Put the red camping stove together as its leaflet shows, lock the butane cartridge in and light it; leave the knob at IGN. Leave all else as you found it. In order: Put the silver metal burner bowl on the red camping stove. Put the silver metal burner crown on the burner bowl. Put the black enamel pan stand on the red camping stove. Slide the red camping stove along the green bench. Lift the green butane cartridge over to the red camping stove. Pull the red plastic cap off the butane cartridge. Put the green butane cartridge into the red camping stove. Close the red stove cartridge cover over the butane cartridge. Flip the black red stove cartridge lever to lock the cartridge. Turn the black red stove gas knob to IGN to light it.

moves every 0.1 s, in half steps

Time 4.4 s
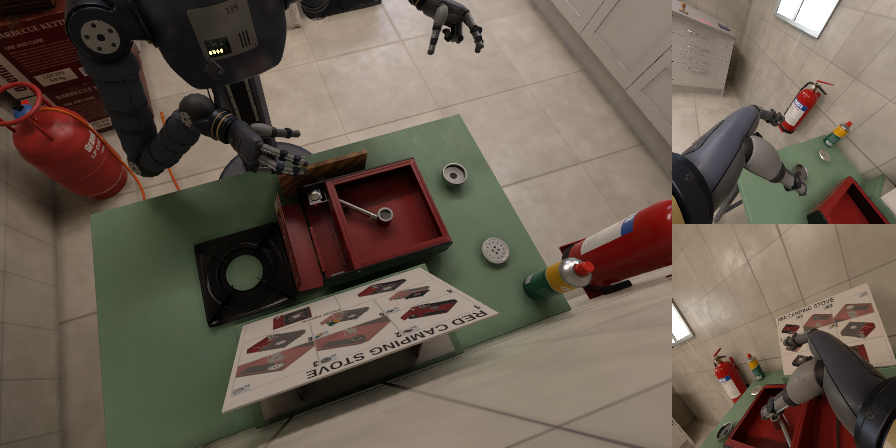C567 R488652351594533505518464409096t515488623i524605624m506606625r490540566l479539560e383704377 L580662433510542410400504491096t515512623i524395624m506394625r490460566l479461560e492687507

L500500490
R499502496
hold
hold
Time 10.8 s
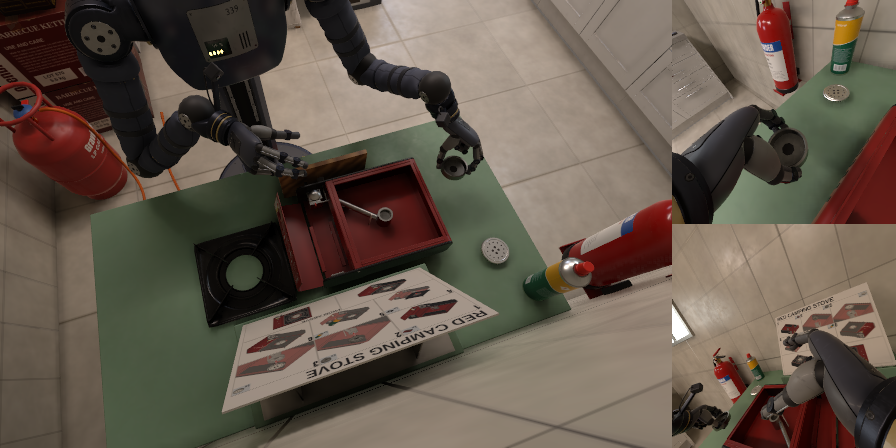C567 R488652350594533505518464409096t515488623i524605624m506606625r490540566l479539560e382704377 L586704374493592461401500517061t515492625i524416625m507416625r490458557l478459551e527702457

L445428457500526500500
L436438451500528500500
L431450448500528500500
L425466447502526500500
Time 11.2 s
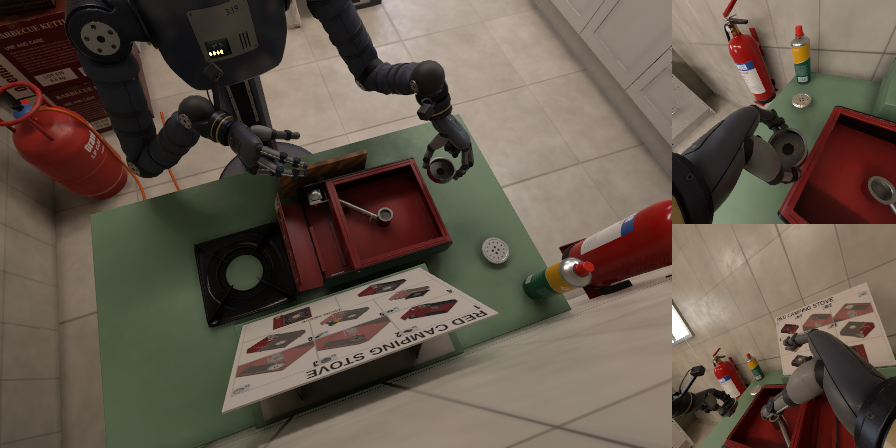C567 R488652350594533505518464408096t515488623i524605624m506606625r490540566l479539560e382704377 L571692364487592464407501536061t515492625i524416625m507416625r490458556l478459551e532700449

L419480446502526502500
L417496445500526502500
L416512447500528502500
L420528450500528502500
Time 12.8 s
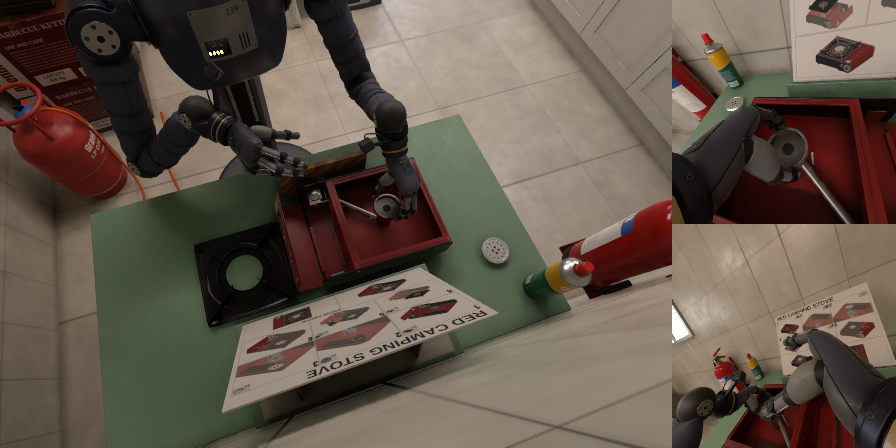C567 R488652350594533505518464408096t515488623i524605624m506606625r490540566l479539560e382704377 L540703344473592471426499568061t515492625i524416625m507416625r490458556l478459551e525702442

L500508500496500497500
L500510500496500499500
L500508500496500499500
L500508500
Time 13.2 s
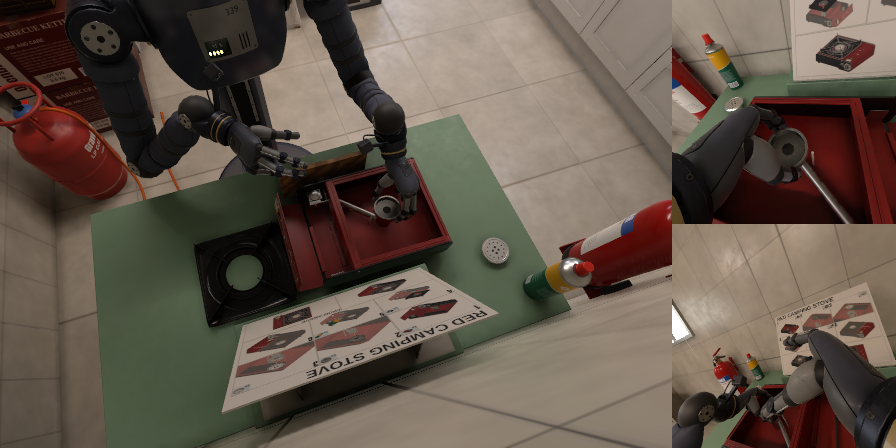C567 R488652350594533505518464408096t515488623i524605624m506606625r490540566l479539560e382704377 L540705344474592469426502568061t515492625i524416625m507416625r490458556l478459551e524703444

L500510500498500500500
L500510500
L500510500
L500510500
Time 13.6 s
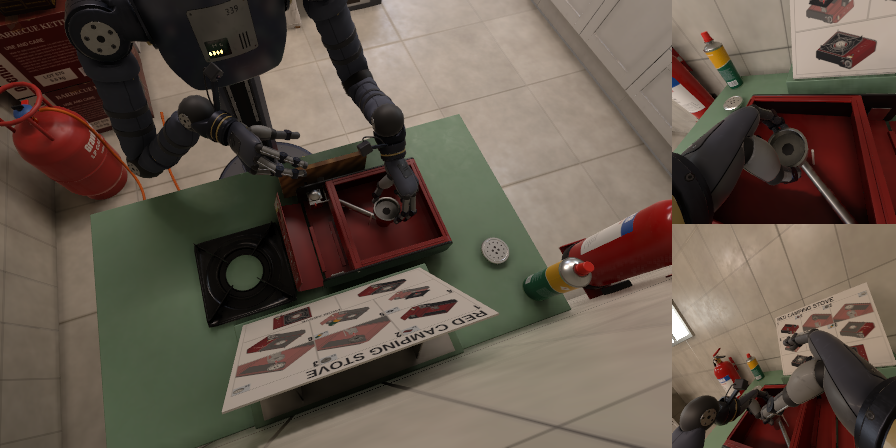C567 R488652350594533505518464409096t515488623i524605624m506606625r490540566l479539560e382704377 L540708344474591468426503568061t515492625i524416625m507416625r490458556l478459551e523704446

L500512498
L500510500
L500508500
L500508500
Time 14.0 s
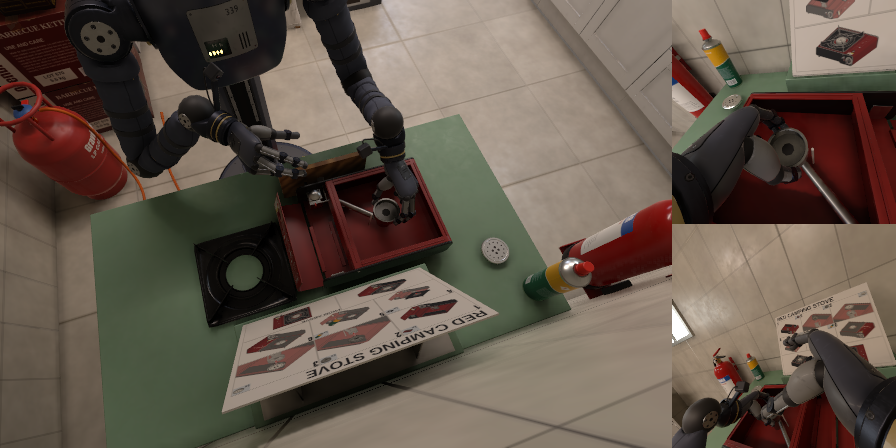C567 R488652350594533505518464409096t515488623i524605624m506606625r490540566l479539560e382704377 L540709344474591468426503568061t515493625i523416625m506416625r490458556l478459551e522704447

L500508500
L500508500
hold
hold
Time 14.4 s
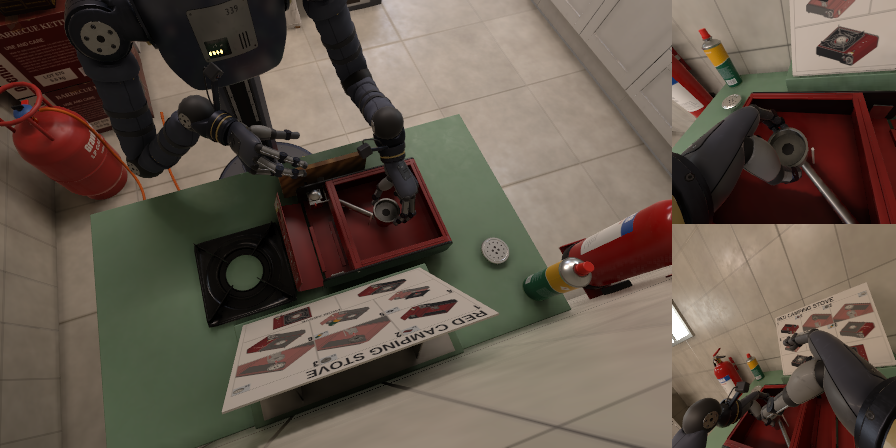C567 R488652350594533505518464408096t515488623i524605624m506606625r490540566l479539560e382704377 L540709344474591468426503568061t515493625i524416625m507416625r490458556l478459551e522704447

L500500500
hold
hold
hold
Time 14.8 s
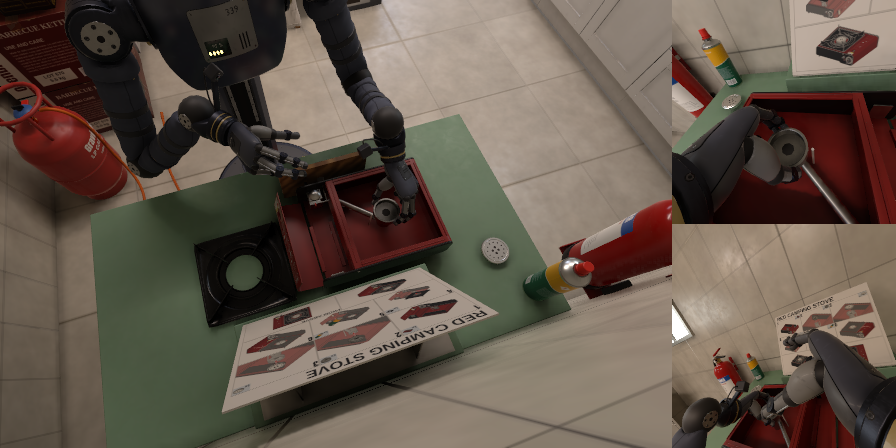C567 R488652350594533505518464408096t515488623i524605624m506606625r490540566l479539560e382704377 L540709344474591468426502568061t515493625i523416625m506416625r490458556l478459551e522704446

L500500500
hold
hold
hold
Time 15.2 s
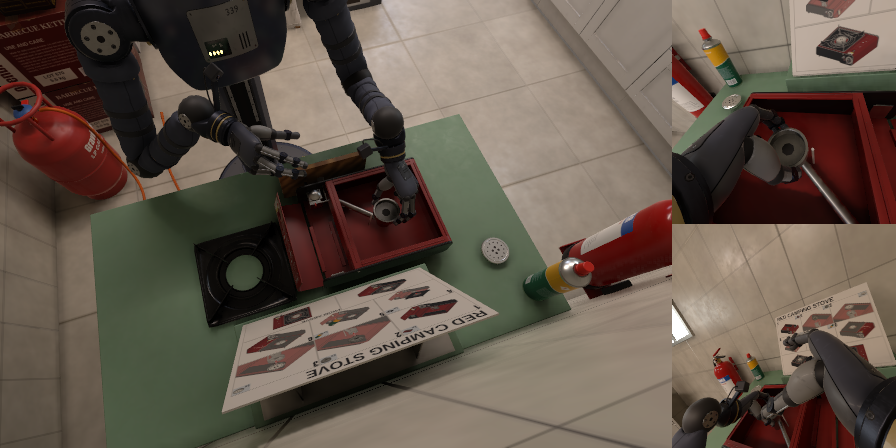C567 R488652350594533505518464408096t515488623i524605624m506606625r490540566l479539560e382704377 L541709344474591468426502568061t515493625i523416625m506416625r490458556l478459551e522704446

hold
L500500500
Lt499482498i500508500r500499500
hold
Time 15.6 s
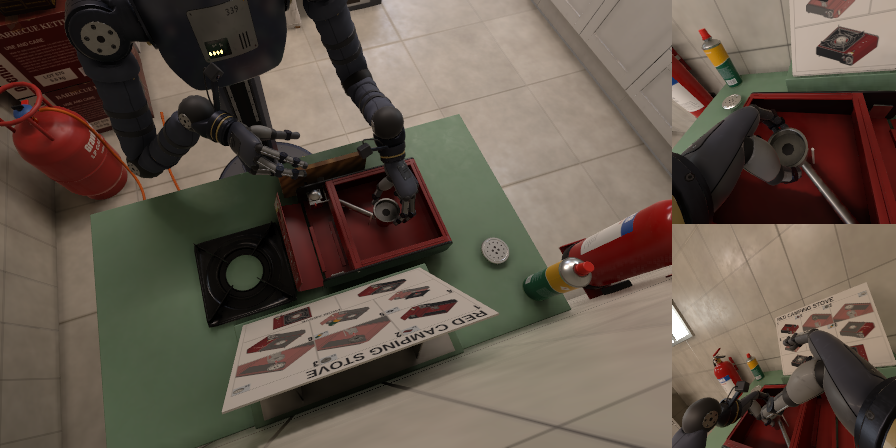C567 R488652350594533505518464408096t515488623i524605624m506606625r490540566l479539560e382704377 L540709344474591468426502568061t515492625i524416625m507416625r490457556l478459551e522704446

Lt499486499i500506500m500507499
Lt500495500i500502500m500503500
Lt501501500i499499500m500499500r500501500
Lt501502500i499498500m500498500
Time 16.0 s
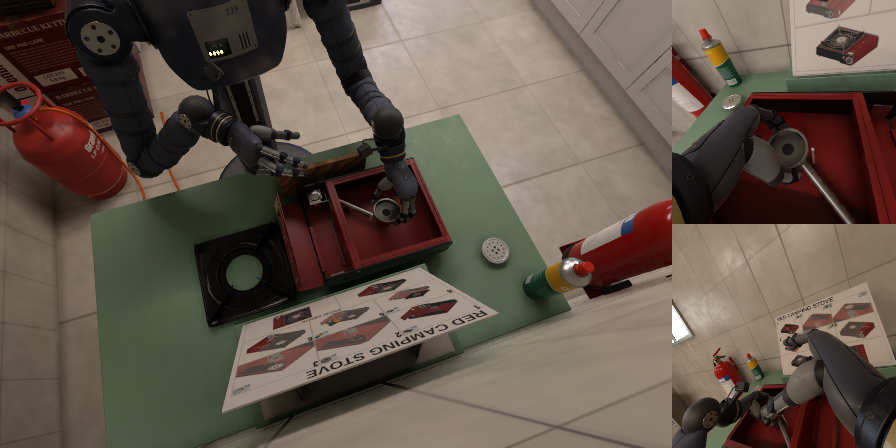C567 R488652350594533505518464408096t515488623i524605624m506606625r490540566l479539560e382704377 L541709344474591468426503568064t515494624i524415625m507415626r490457556l478459551e522704446

Lt500503501i500497500m500497500
Lt500504501i500496500m500496500
Lt500505500i500492500m500493500r500500503l500501503
Lt500503499i500494500r500501504
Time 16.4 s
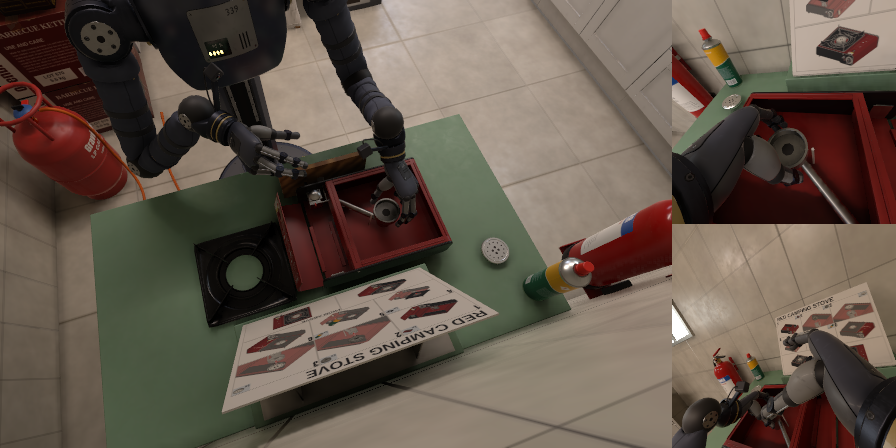C567 R488652350594533505518464408096t515488623i524605624m506606625r490540566l479539560e382704377 L541709344474591468426503568076t515499625i524408626m507409626r490458558l478459553e522704447

Lt500504499i500494500m500494500r500503505l501502504
R498498500500498502500 Lr500501505l501501504
R496496497499496506500 L502496502r500500504l501501504
R493490495498492512500 L507480503r500499503l500500504
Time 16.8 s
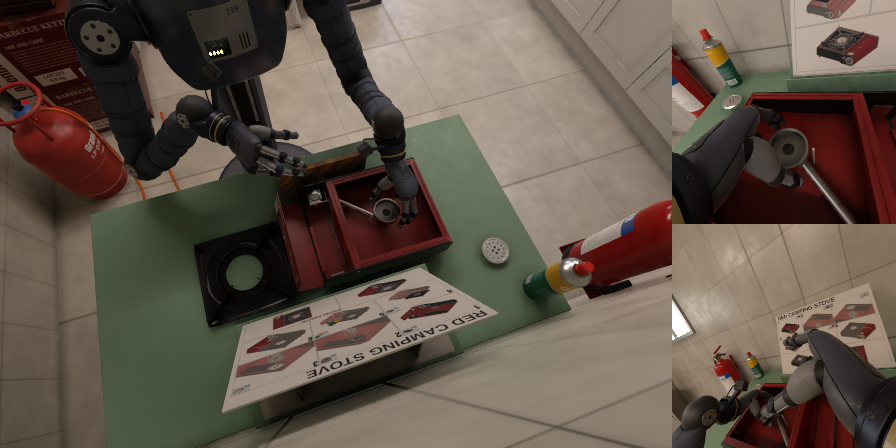C567 R487652350593536507521464409096t515488623i524605624m506606625r490540566l479539560e382703375 L541708344474591468426503568083t515502624i524404626m507404626r490459564l479461558e523704447

R489488492497488518500 L518464503500496500500r500500502l500500502
R488484490496484522500 L537454499502492502500
R486480487495482526500 L554450496502490502500
R484478487493480527500 L573456492504488503500r500500501
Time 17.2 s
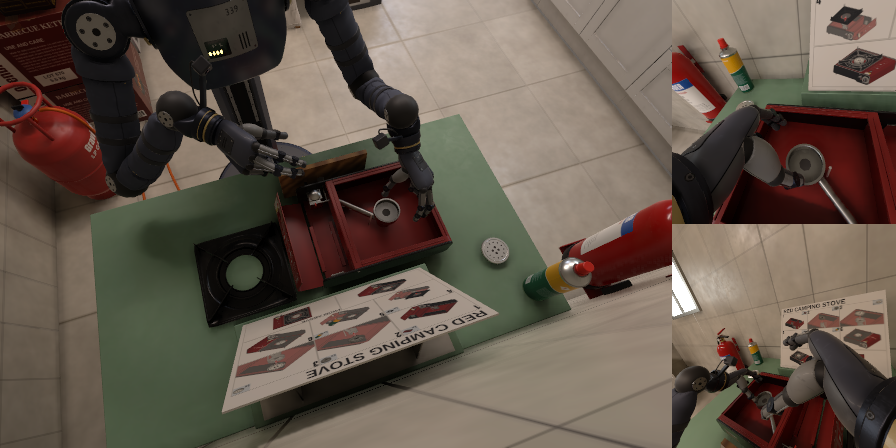C567 R484648348584551516538466414096t515488623i524605624m506606625r490540566l479539560e380694358 L550698344475591468422501563083t515502624i524404626m507404626r490460565l478461559e528701442

R484478487493480527500 L586466488504486503500t500503500i500497500m500497500
R482476486491480527500 L593476483502484502500t500506500i500494500m500494500
R478474486489478524500 L597486482502482502500
R474472485486476520500 L598496480502484502500
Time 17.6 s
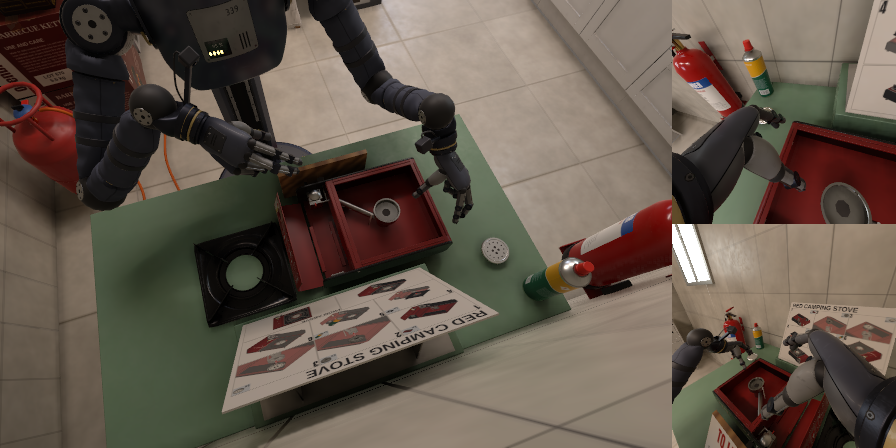C567 R479644345570567524557468424096t515488623i524605624m506606625r490540566l479539560e377680342 L571694340476591466415498553095t515508624i524398626m507399626r490460566l478461559e536695434

R473470483484476517500 L598504478500484500500
R469466482481476513500 L596514476500482498500
R467464481480476508500 L595522473500482498500
R463462481477478504500 L591530473500482498500
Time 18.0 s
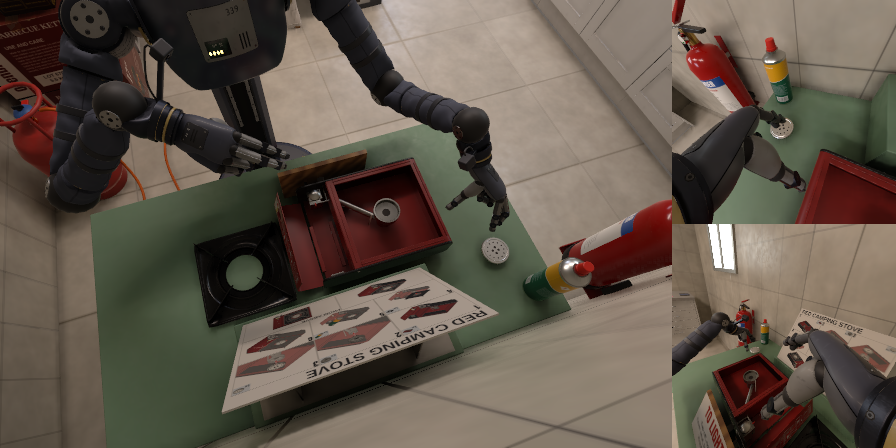C567 R472637341559577525572464441096t515488623i524605624m506606625r490540566l479539560e370668335 L592698335480591464410497543095t515508624i524398626m507398626r490459566l478461559e542689427

R459458480473480501500 L587538472500482498500
R454456477472482497500 L581548473501482496500
R452454476471484492500 L573556471499482496500
R455458477475488491500 L556560474499482496500
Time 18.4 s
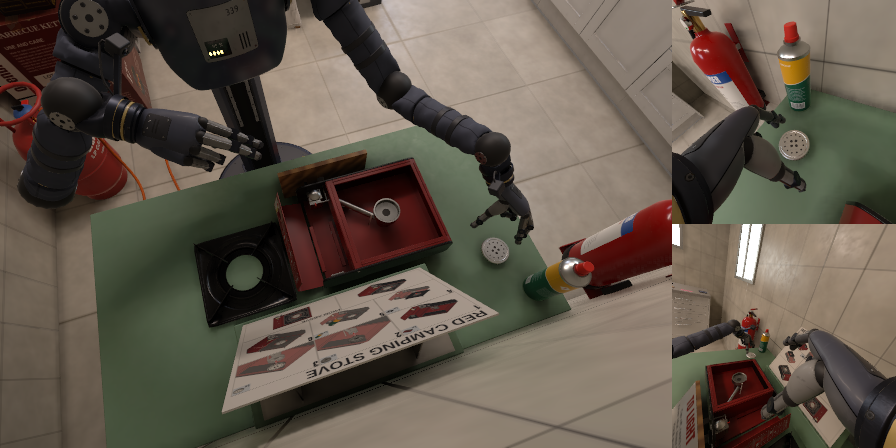C567 R462627335559579515577450459096t515488623i524605624m506606625r490540566l479539560e362662335 L609708329486592462405498531095t515508624i524398626m507398626r490459566l478461559e545683419

R459464480479492492500 L541556477499486496500
R470472484485496493500 L524544482499490496500
R480482490491498496500 L512528490499492496500
R491492496 L503516496
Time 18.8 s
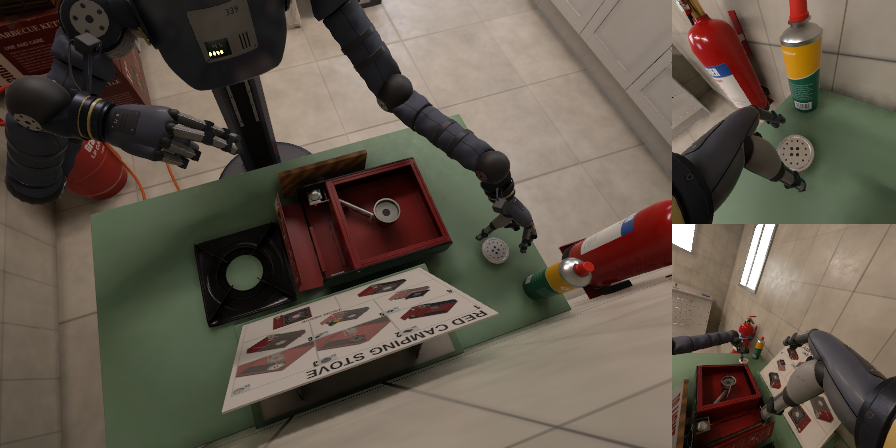C567 R456622332562578509575443467096t515488623i524605624m506606625r490540566l479539560e357660336 L614716326491592461403500524095t515508624i524398626m507398626r490459566l478461559e545681414

R498496500498500500500 L500506498
hold
R500500500
Lt500497500i500501500m500503500
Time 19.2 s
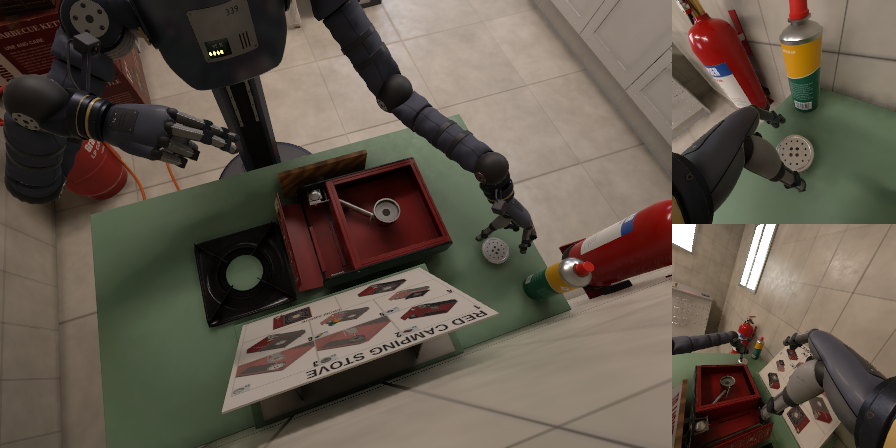C567 R456622332562578509575443467096t515488623i524605624m506606625r490540566l479539560e357660336 L614717326491592461403501524095t515508624i524398626m507398626r490459566l478461559e544681414

L500504500t500495500i500503500m500504500
L498512498i500503500m500504500
L499520496t500499500i500501500m499500500
L499528494t500495501i500502500m500503500r500500499
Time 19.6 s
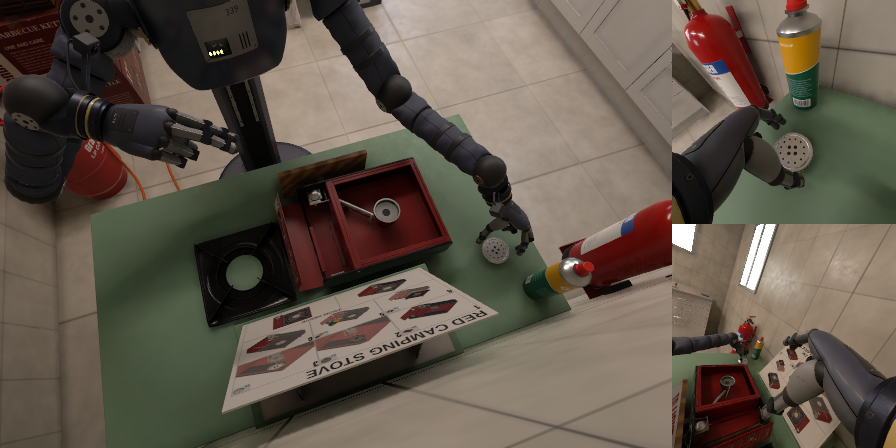C567 R456622332562578509575443467096t515488623i524605624m506606625r490540566l479539560e357660336 L614720325491592461403501524087t515504624i524401626m506402626r490459566l478461559e544681413

L499530494t500499500i500501500m500501500r499500500
L499528494502500500500t500496501
L499520496t500502500i500501500
L498512498
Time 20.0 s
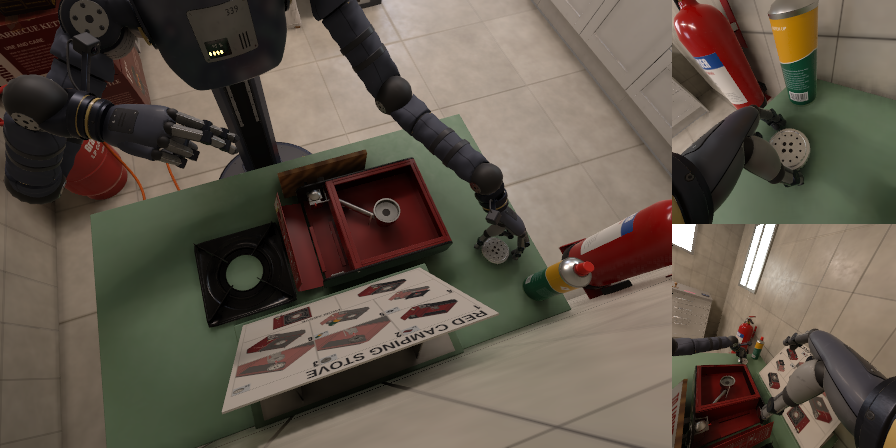C567 R456622332562578509575443467096t515488623i524605624m506606625r490540566l479539560e357660336 L614725324491592462403501524083t515502625i523403626m507404625r490460566l478461559e543680411

hold
Lt500501499r501500500
hold
Lt500495499i500506499m499508500
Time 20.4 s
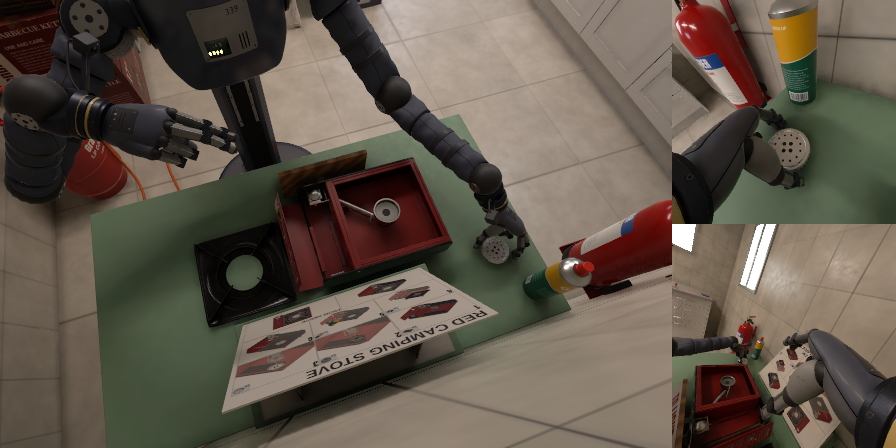C567 R456621332562578509575443467096t515488623i524605624m506606625r490540566l479539560e357660336 L614725324492592461403501524084t515503624i523404626m507403625r490460566l478461559e543680411

Lt500488500i500510499m499512500
Lt500487500i500510500
Lt500494500m500506500
Lt500497500i500503500m500501500
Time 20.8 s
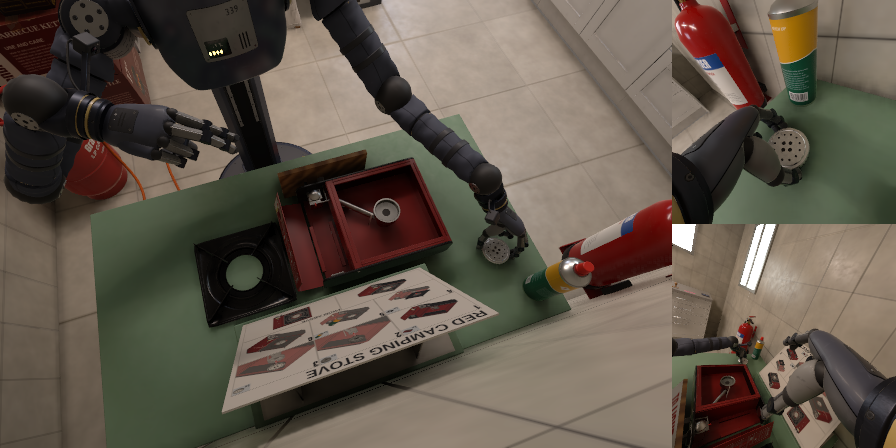C567 R456622332562578509575443467096t515488623i524605624m506606625r490540566l479539560e357660336 L614725324492592461403501524069t515495624i524412625m507411625r490460566l478461559e543680411

Lt500491500i500506500m500504500r500500499l500500499
Lt501483500i499509500m499507500r500500497l501500497
Lt501481499i499510500m499509499
Lt502481499i499511500m499510499r500500497l501499497
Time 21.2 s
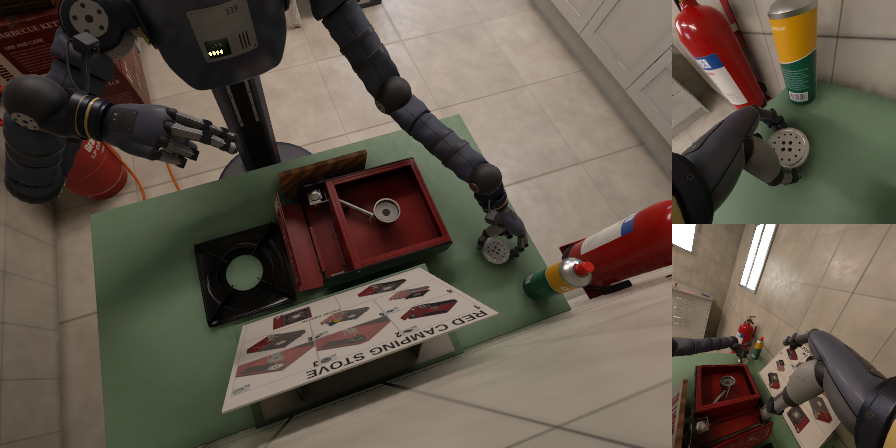C567 R456621332562578509575443467096t515488623i524605624m506606625r490540566l479539560e357660336 L614725324492592461403501524067t515494624i524412625m507411625r491460563l479461557e543680411

Lr499500497
Ll500500498
Lr500500497l500500498
hold
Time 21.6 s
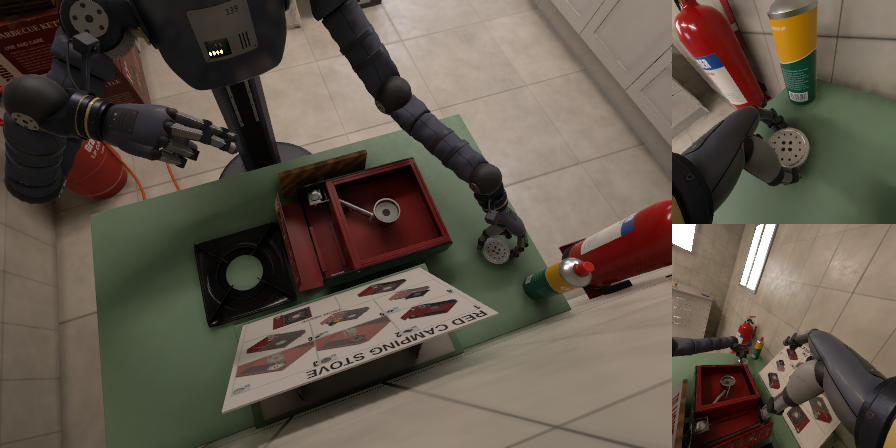C567 R456621332562578509575443467096t515488623i524605624m506606625r490540566l479539560e357660336 L614725324491592461403501524067t515493624i524412625m507412625r490460560l479460554e543680411

L500502500r500499497l500499498
L498496502
L495482503500502502500
L491462504498504502500r500499498l500499498
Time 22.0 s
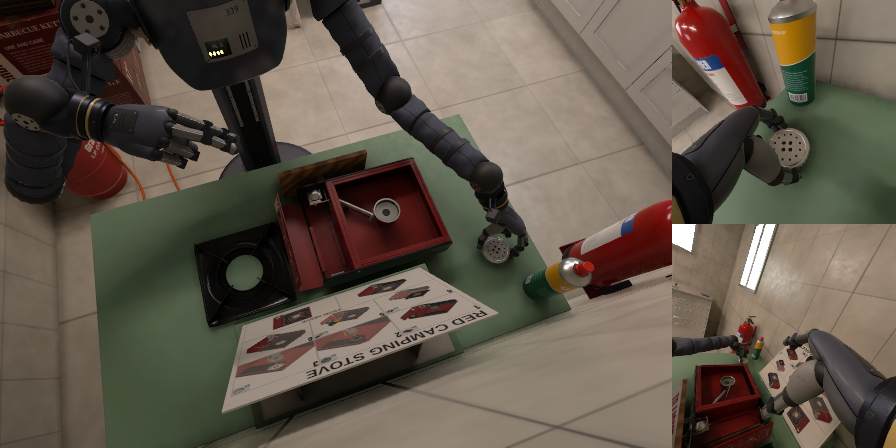C567 R456622332562578509575443467096t515488623i524605624m506606625r490540566l479539560e357660336 L613723324490592461403500525066t515494624i524412625m506412625r490459558l478459552e543680412

L482442509498508502500
L469428514500510502500
R500500502 L453422520500514502500t500481499r499499499
L439428523498516502500
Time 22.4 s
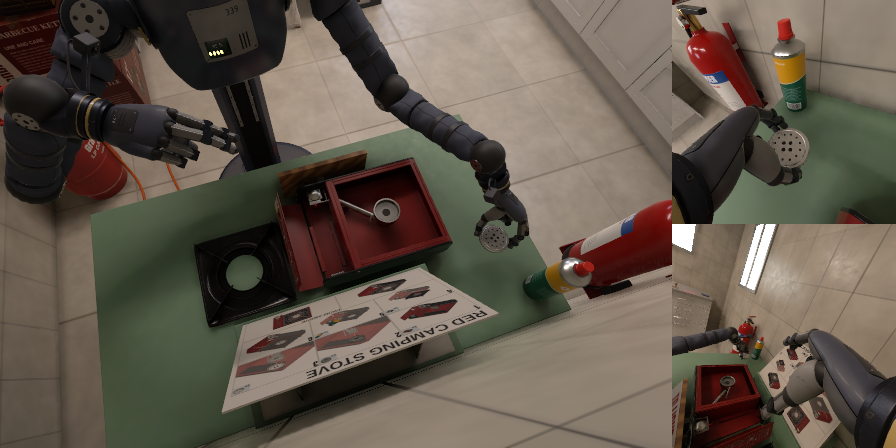C567 R456622332562578509575443467096t515488623i524605624m506606625r490540566l479539560e357660336 L605707327487591461405500533066t515494624i524412625m506412625r490458556l478458551e543684417

L428434527498516502500e496524540
L421440528500516502500
L415450529500518502500
L409460527500518502500
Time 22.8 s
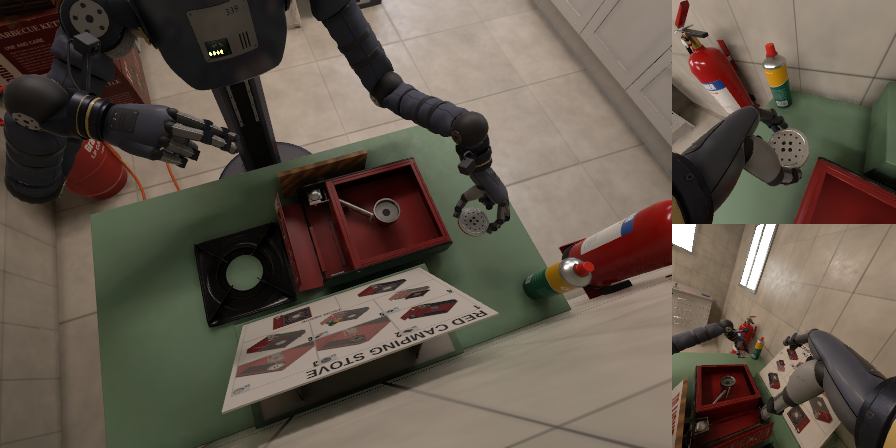C567 R456622332562578509575443467096t515488623i524605624m506606625r490540566l479539560e357660336 L588695333482591462410500544066t515494624i524412625m506412625r489458556l478458551e541689425

L406468525500518500500
L402478524500518500500
L400488524502518500500
L400498524502518500500
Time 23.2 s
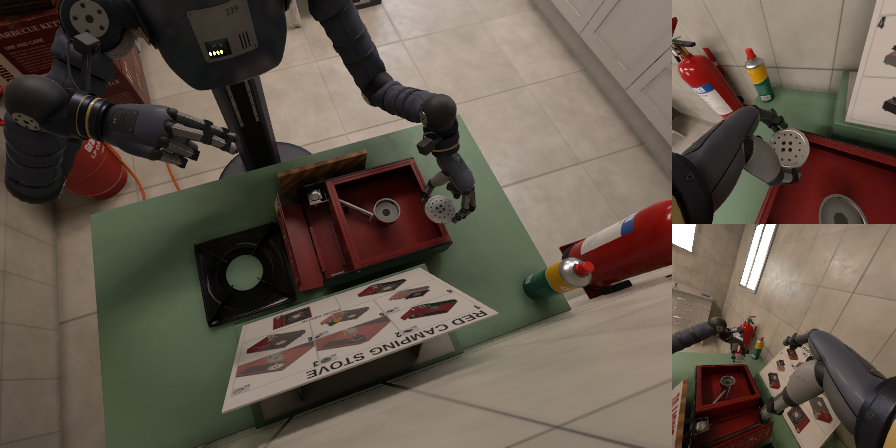C567 R456622332562578509575443467096t515488623i524605624m506606625r490540566l479539560e357660336 L566691338478591465416501554066t515494624i524412625m506412625r489458556l478458551e536694431

L400508522502518500500
L402520520502518500500
L413526518502516498500
L428530515502514498500
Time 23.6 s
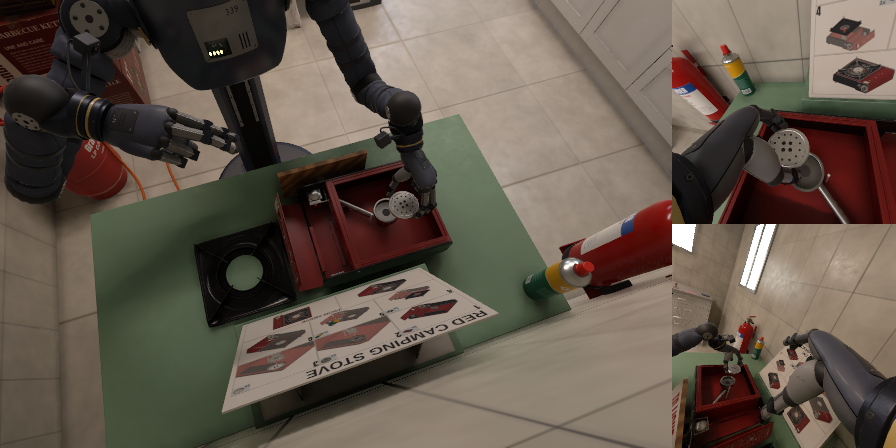C567 R456622332562578509575443467096t515488623i524605624m506606625r490540566l479539560e357660336 L549695342475592468423501563066t515494624i524412625m506412625r489458556l478458551e529700437

L449530511500510500500
L468524506500508500500
L483514503
L496506501
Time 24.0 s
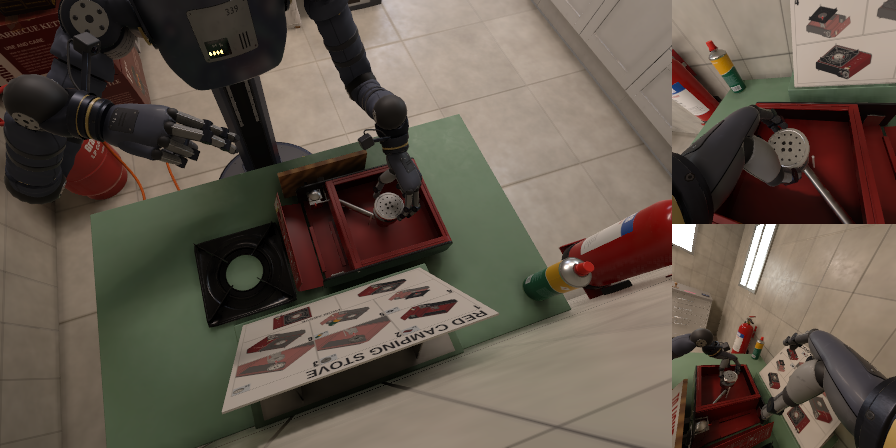C567 R456622332562578509575443467096t515488623i524605624m506606625r490540566l479539560e357660336 L540700344474592470426501568066t515494624i524412625m506412625r489458556l478458551e525702441

L500502500
hold
hold
hold
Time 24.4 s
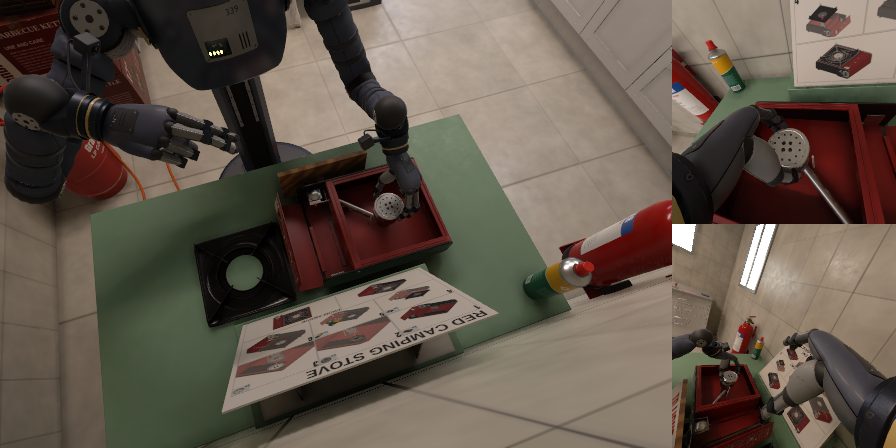C567 R456622332562578509575443467096t515488623i524605624m506606625r490540566l479539560e357660336 L540700344474592470426501568066t515494624i524412625m506412625r489458556l478458551e525702441

L500502500500500502500
L500506502497500504500t502481499i499511500m501508500r500499500
L499510504497500504500
L499510504497500504500
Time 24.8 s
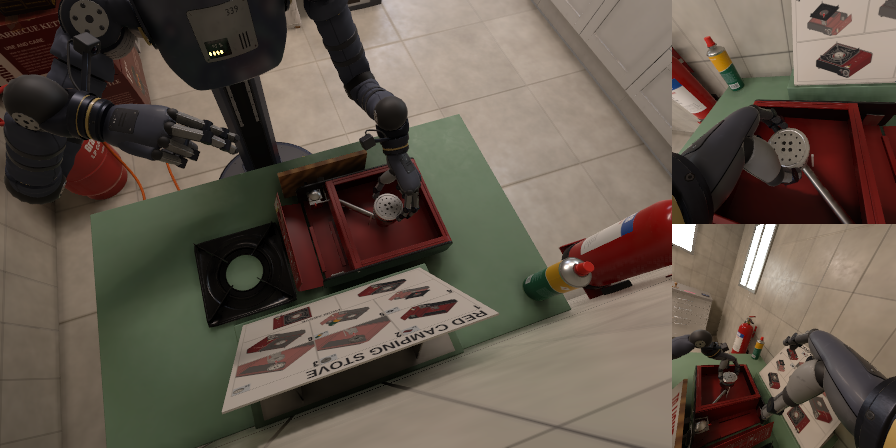C567 R456622332562578509575443467096t515488623i524605624m506606625r490540566l479539560e357660336 L540701344472591469426501568066t515494624i524412625m507412625r490457556l478458551e524703442

L500510502497500504500
L500512500
L500512500
L500510500
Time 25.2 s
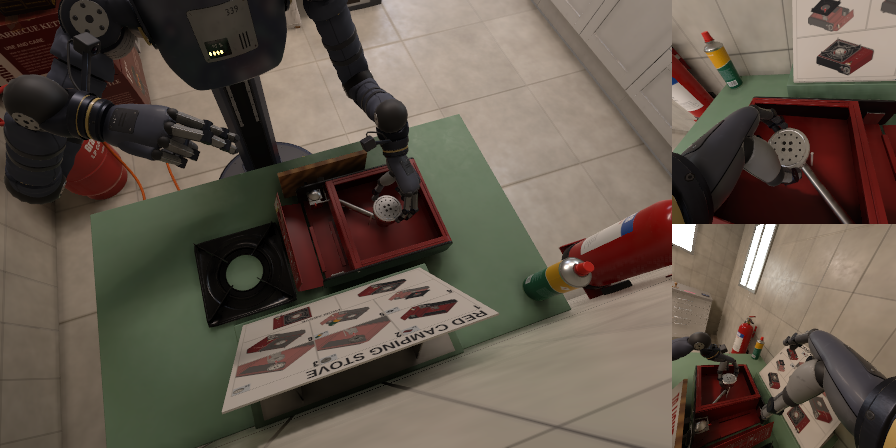C567 R456622332562578509575443467096t515488623i524605624m506606625r490540566l479539560e357660336 L540704344471590468426500568066t515494624i524412625m507412625r490457556l478458551e523703444

L500510500
L500510500
L500508500
L500506500
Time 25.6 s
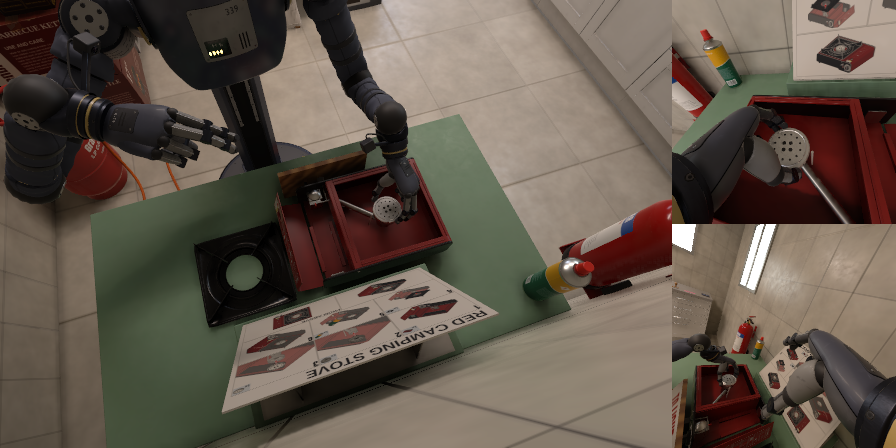C567 R456622332562578509575443467096t515488623i524605624m506606625r490540566l479539560e357660336 L540706344471590468426501568066t515494624i524412625m507412625r490457556l478458551e523704445

hold
hold
L500500500500500500500
hold
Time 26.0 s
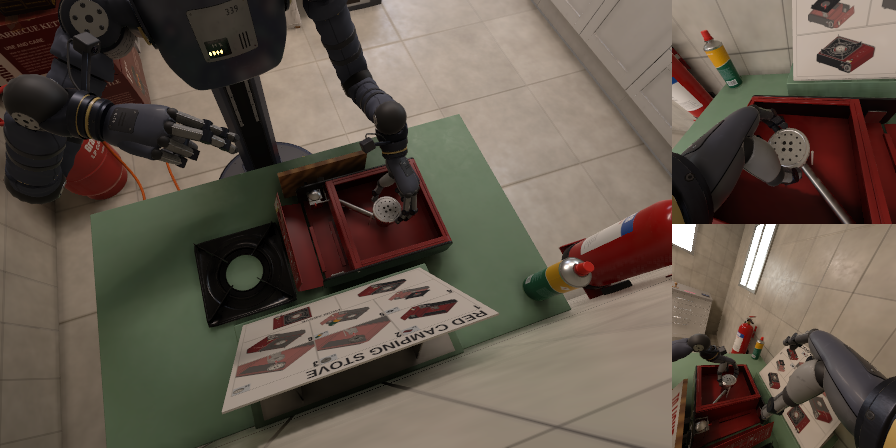C567 R456622332562578509575443467096t515488623i524605624m506606625r490540566l479539560e357660336 L540706344471590468426501568066t516494624i524413625m507412625r490457556l478458551e523704445

hold
hold
L500500500
hold
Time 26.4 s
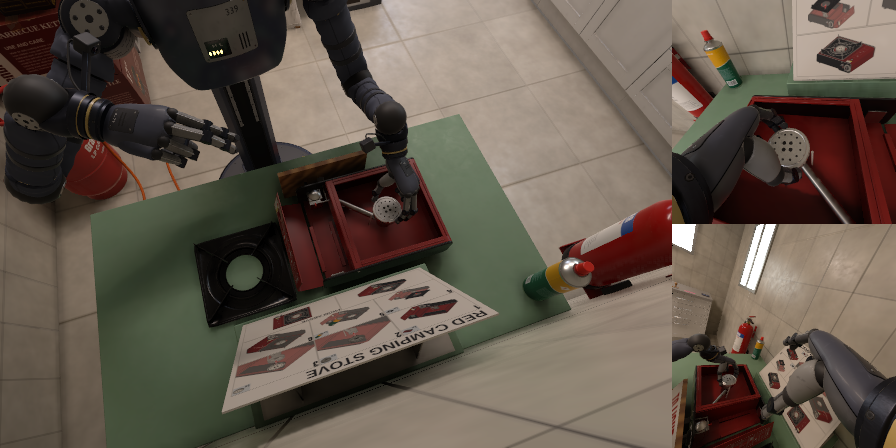C567 R456622332562578509575443467096t515488623i524605624m506606625r490540566l479539560e357660336 L540706344471590468426501568066t516494624i524413625m507412625r490457556l478458551e523704445

hold
hold
Lt501486500i499508500m500506500
Lt500495500i499503500m500502500
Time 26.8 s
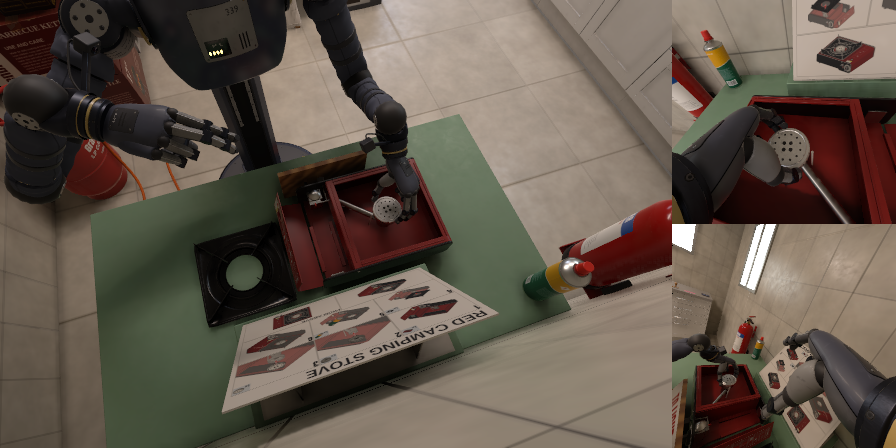C567 R456622332562578509575443467096t515488623i524605624m506606625r490540566l479539560e357660336 L540706344471590468426501568067t516494624i524412625m507412626r490457556l478458551e523704445

Lt500501500i500499500m500499500
Lt500502500i500498500m500498500
Lt500503500i500497500m500497500
Lt500504500i500496500m500496500
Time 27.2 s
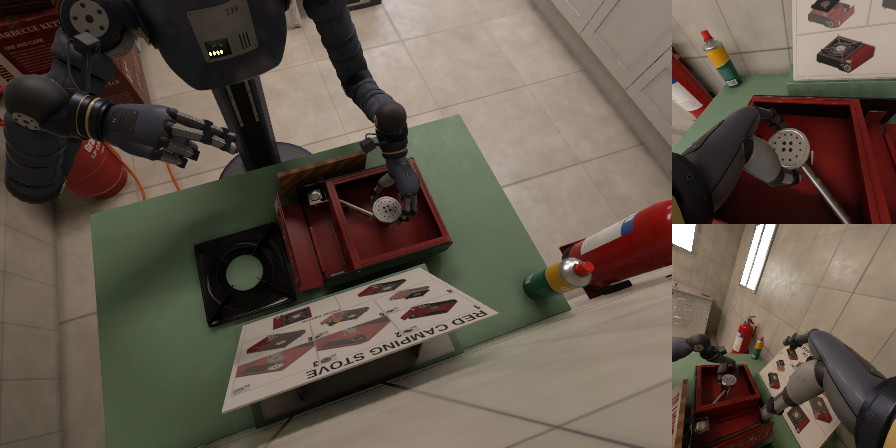C567 R456622332562578509575443467096t515488623i524605624m506606625r490540566l479539560e357660336 L540706344471590468426501568073t515497624i524410625m507409626r490457556l478458551e523704445

Lt500505500i500495500m500495500r500502504l500501504
Li500496500r500501503l500501503
Lm499498500r500502507l501502505
Lr500501504l501501502
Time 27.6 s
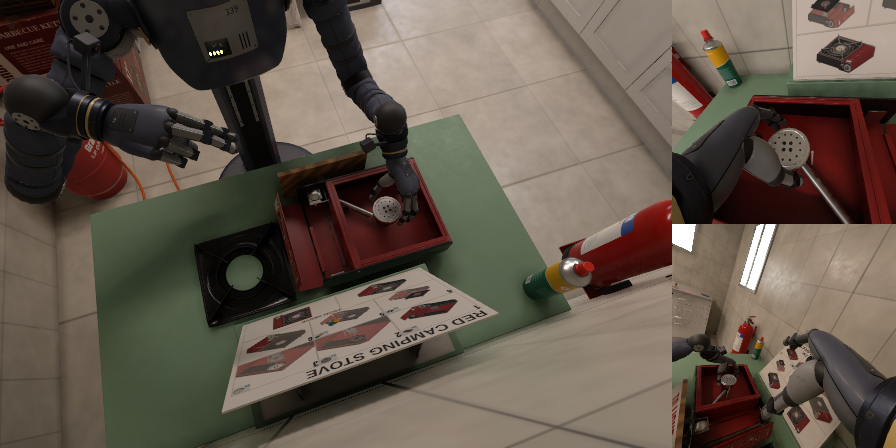C567 R456622332562578509575443467096t515488623i524605624m506606625r490540566l479539560e357660336 L540706344471590468426501568082t515502624i524405625m507405626r490459561l478460555e523704445

R500502500500498500500t500504501i500493501m500496500 Lt500504500i500496500m499496500r500500504l500500502
R496508499498496500500t500512501i500485501m500488500 L502496502m500496500r500500502l500500502
R493518497496494501500i500486500m500488500 L502490502502502500500r500500502
R487534495489488504500t500513500i500489500m500488500 L502472502502504498500r500500502
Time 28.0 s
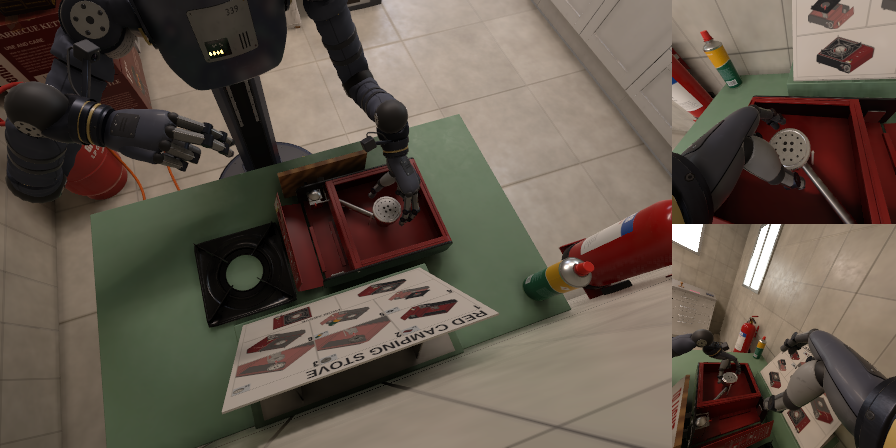C567 R456624332562578509577443470081t515498624i524591625m506596625r490540566l479539560e356661338 L540705345471590468427500568089t515506624i524401625m506402626r490459564l478460557e523703445

R481548494485482505500t500512500i500488500m500488500 L500454498503508494500r500500502l500500502
R475562491482476507500t500513500i500487500m500488500 L491440492506516491500
R470570488480474508500t500513500i500488500m500488500 L481432482507524487500t500496500i500504500m500504500r500501501l501501502
R467574490478472508500t500511500i500489500m500488500 L468434474509530485500t500488500i500512500m500511500
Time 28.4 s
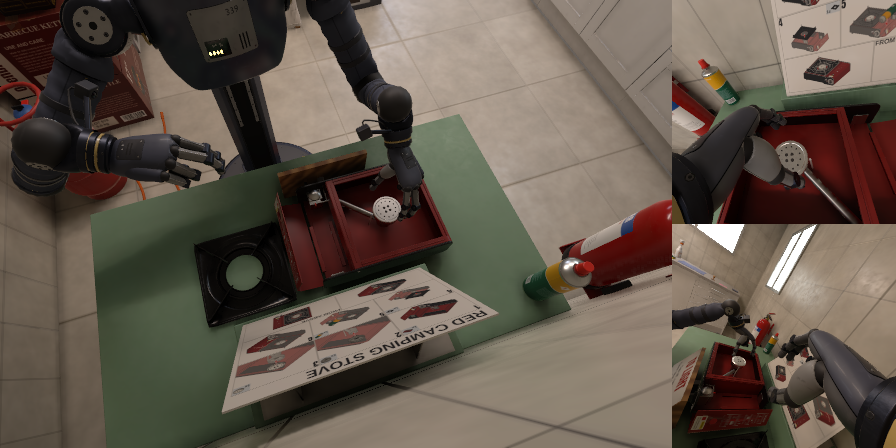C567 R449638330556583508583444494047t515515624i524575625m506579625r490540566l479539560e351667344 L538691342475594476437503578084t515503625i524404626m506404626r490460566l478461560e530699437

R467574490476470508500t500510500i500495500m500488500 L458440465509532483500t500488500i500511500m500511500l501500500
R467574490476470508500t500508500i500496500m500495500 L450450462509532483500t500489500i500511500m500512500
R467574490478472508500t500502500m500496500 L442458460509532485500t500489500i500511500m500512500
R467574490478472508500t500499500i500499500m500499500 L438464460509532485500t500489500i500511500m500512500
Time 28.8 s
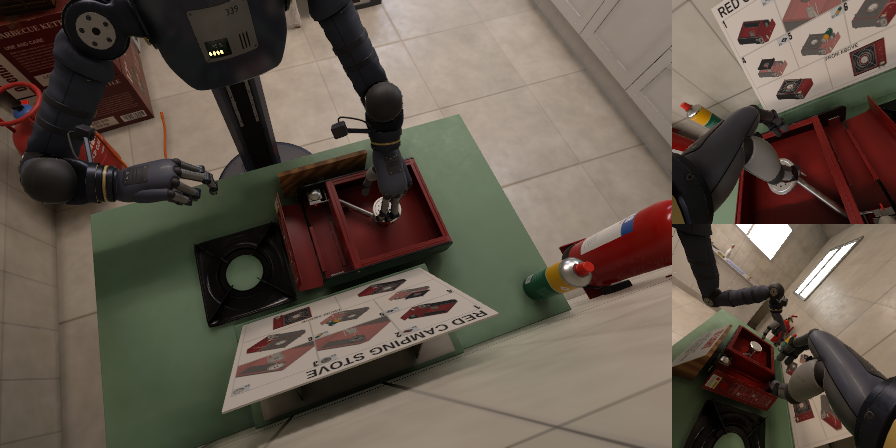C567 R442655327550586505584450521032t515523624i524570625m506571625r490540566l479539560e347673351 L527681334482598489458503591053t515488625i524420626m506420626r490460566l479461559e535691421

R467572490476472510500t500505499i499496499m500495499r500500499l500500499 L437470459509532483500t500490500i500512500m500512500
R467572490476472510500t500502500i500499500m500499500r500500499l501500500 L432474461509532485500t500490500i500506500m500506500
R467574492478472508500t500505499i500497499m500497499l500500499 L430478460509534485500t500496500i500506500m500505500
R469574492478472508500t500499500i500502500m500501500r500500501l500500501 L428482460507534485500t500497500e489462441
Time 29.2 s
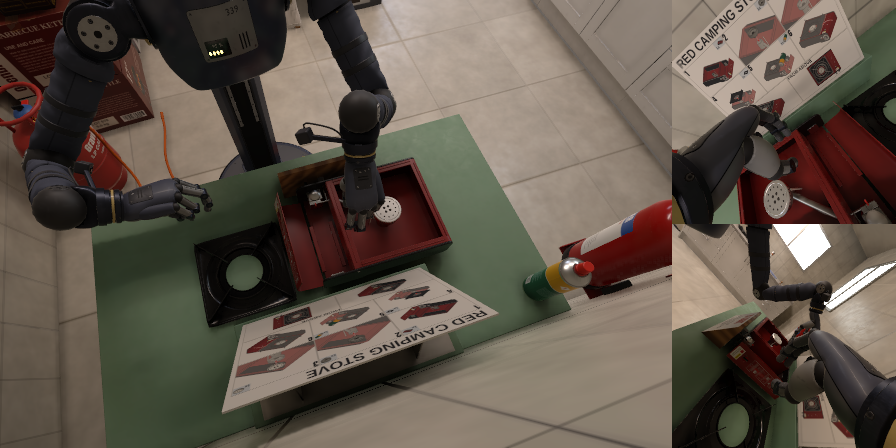C567 R435671325545590500579461546026t515526624i524567625m506568625r490540566l479539559e345676356 L513676326493600499482500598034t515478625i524429626m506429626r490460566l479461559e534684406

R469574490478472508500 L428486460507534485500m500502499e502452447
R469574490476472510500i500502501 L426492459507534487500t500492498i499504499m500504498r500500498l500500499e516438450
R471576492476470510500 L425498457506534489500t500498500i500500499m500501500r500500499l500500501e518430450
R475576493478470508500 L423506455506532489500i500499500m500499501l500500501e509428451
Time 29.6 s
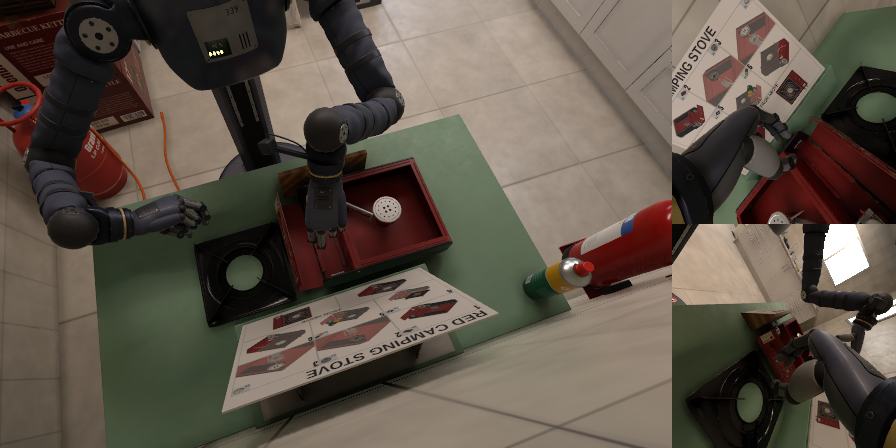C567 R428688323540591493568475569030t515524624i524569626m506569625r490540567l479539560e344677358 L497674317504600505508494600027t515474624i524432625m506432625r490460565l479461559e536671394

R477576494478472508500l500500499 L420514450504532489500r500500501e495432450
R478578496478472508500 L423528447502534490500e472458456
R480578496478474508500 L427544447502532490500e452482462
R486570497478476508500 L436560449499528494500
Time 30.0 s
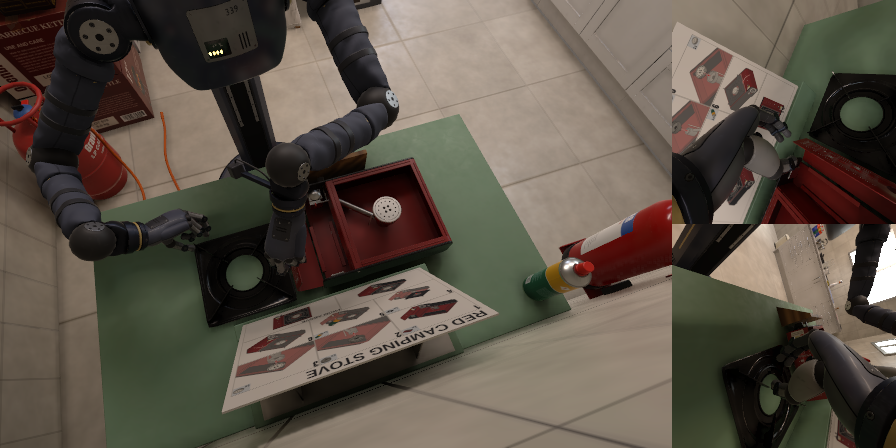C567 R424705321537592486554491584030t515524624i524569626m506569625r490540567l478539559e344679361 L481682305514599506530489595030t515476625i524431625m506430626r490460566l479461560e530660384

R490558498482478507500 L448572453497526495500
R494542499489484504500 L462582462494522497500
R498526500491492502500 L473584470492516498500
R500512502 L483582481489510502500
